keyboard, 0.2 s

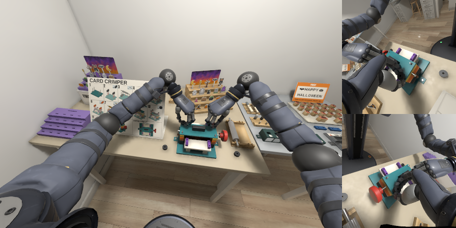R 209 400 373, 0 100 0, -94 0 -34, 17, tips 14 32 124, 24 65 125, 6 63 124, -10 43 56, -22 42 51. L 62 406 393, 0 100 0, -82 0 58, 20, tips 16 -28 125, 24 -63 125, 6 -63 124, -10 -40 66, -21 -39 59. Base. Camera 521, 0 67 74, 100 0 0

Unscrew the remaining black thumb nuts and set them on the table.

R> r1 x15 middle -1 -1 0 L> q18 x18 thumb 1 -12 -5 index 0 6 -1 middle 0 6 -2 ring 0 0 -1 little 0 0 -1
